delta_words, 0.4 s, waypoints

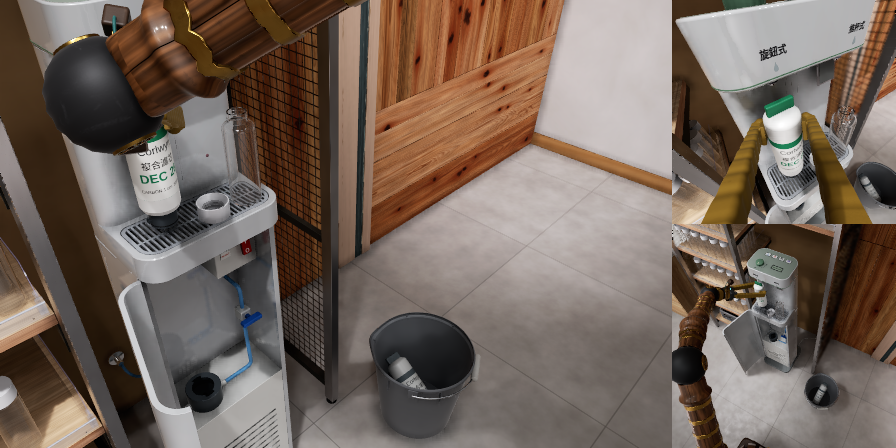R -274 330 702, -25 47 84, 96 0 29, 63. Camera 1403, 0 59 81, 100 0 0

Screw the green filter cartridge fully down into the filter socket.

R right 79 down 13 near 64 tipnear 1 ccw 4 close 9
